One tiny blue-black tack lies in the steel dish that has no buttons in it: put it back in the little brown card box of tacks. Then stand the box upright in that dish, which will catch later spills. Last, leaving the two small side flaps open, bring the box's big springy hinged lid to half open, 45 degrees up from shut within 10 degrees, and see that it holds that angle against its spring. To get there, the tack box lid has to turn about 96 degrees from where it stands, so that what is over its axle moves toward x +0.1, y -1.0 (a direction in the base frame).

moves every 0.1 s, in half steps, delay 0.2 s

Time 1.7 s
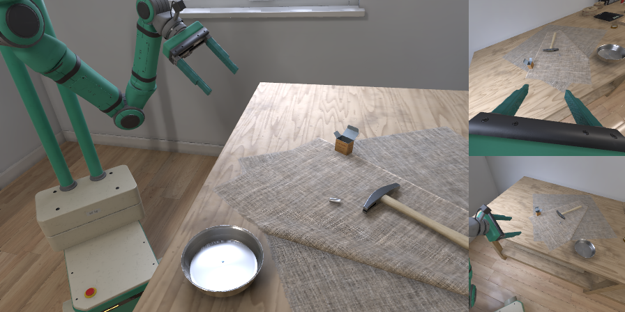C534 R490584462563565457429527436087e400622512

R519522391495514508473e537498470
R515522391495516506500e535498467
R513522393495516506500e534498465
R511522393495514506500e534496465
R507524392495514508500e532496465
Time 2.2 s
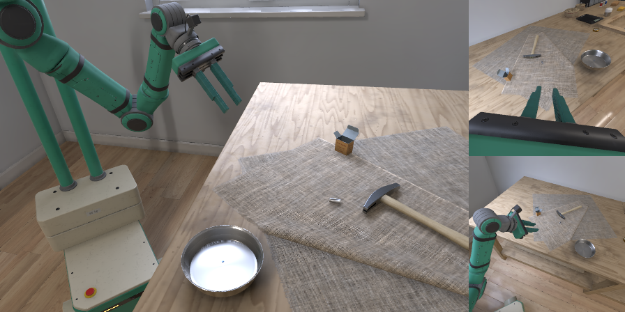C534 R495590433552567447419521445030e412620504

R503526392495516508500e530496463
R501526392495516506500e528498461
R494526393495514506500e524500460
R490526395495514506500e520500460
R490528395493514505500e520500460
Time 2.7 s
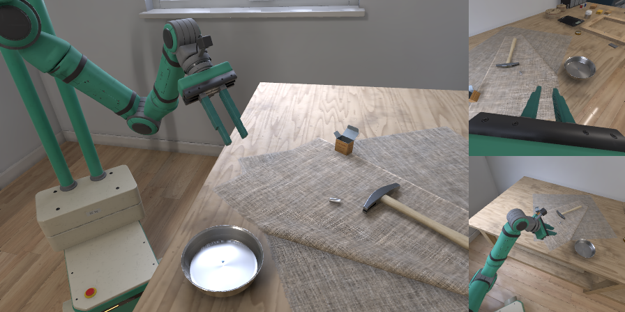C534 R496598401538568438410512458030e421619494

R488530396493514505500
R486532398495514506500
R480532400495516506500
R476534395493516507500e512500459
R472534399493514505500e512500461
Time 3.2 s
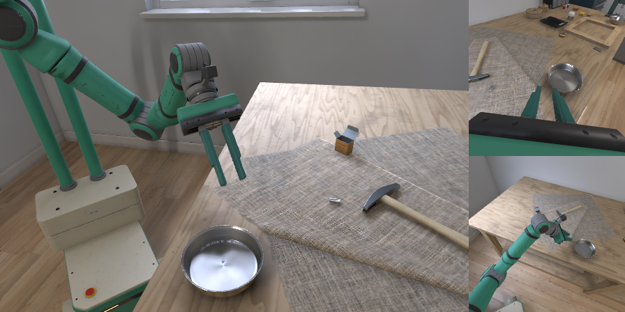C534 R493606373525567431405505470030e426618482

R473532405495512506500e510500461
R479526426496510504500e507500467
R487516452496508504500
R492508477
R497502492
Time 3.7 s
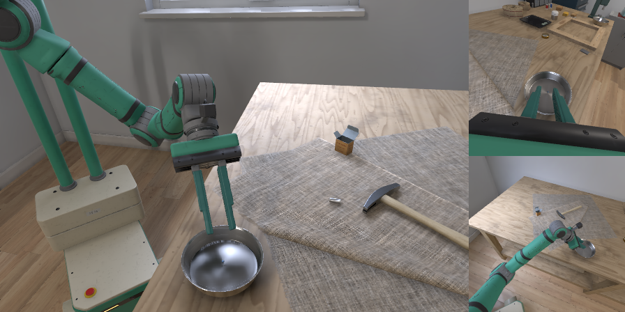C534 R487613354515566426402500480030e429618473

R498500500
hold
hold
R502502498500500500492
R503512492
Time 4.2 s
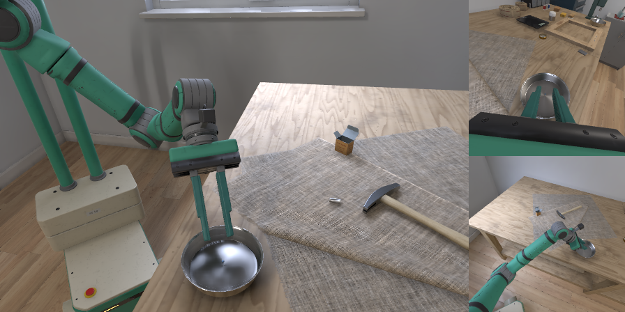C534 R487613353515565426402500480030e429618473

R502524484
R502536478
R504538478
R504534484e490508497
R501528492e490506501
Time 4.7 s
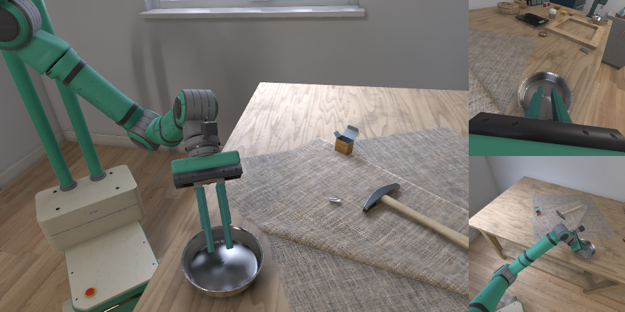C534 R488621349515565426402500480022e427620470

R500518500
R500510500
hold
R500502500
R500500500500500500478
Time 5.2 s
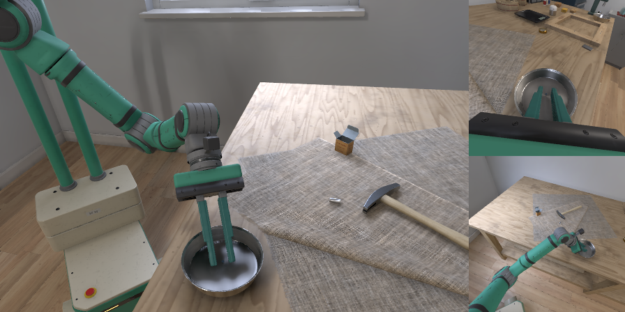C534 R488624348515565426402500480022e425621470

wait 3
R500500500
hold
hold
R502480502
R506458505
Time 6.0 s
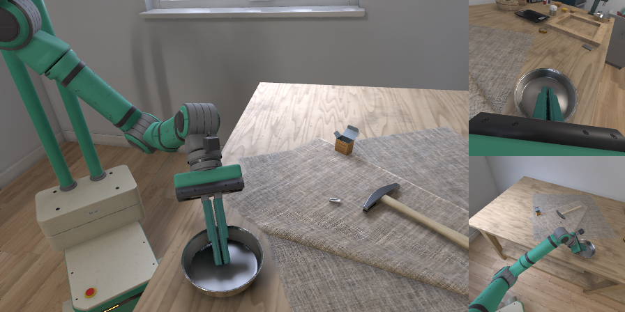C534 R488624348515565426402500480004e425621470

R509434509e538470506
R513422515e543464508
R529428535500496500500e536468518
R547448553498494500500e522476526
R561472570498492500500e506490537
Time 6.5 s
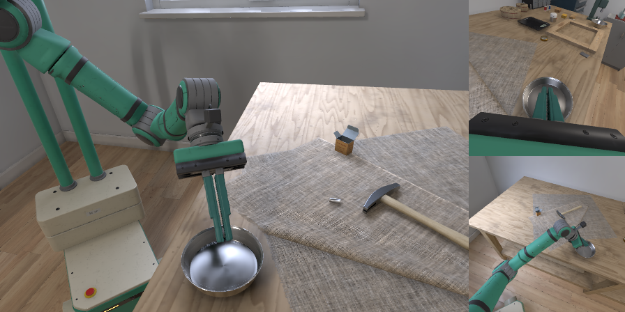C534 R493607354517565426403500478004e434614472

R568492581498488500500e494498540
R572502585498486498500e490502539
R574502586498488498500e492500537
R572502585498488500500e495496534
R572502585498488500500e497494534
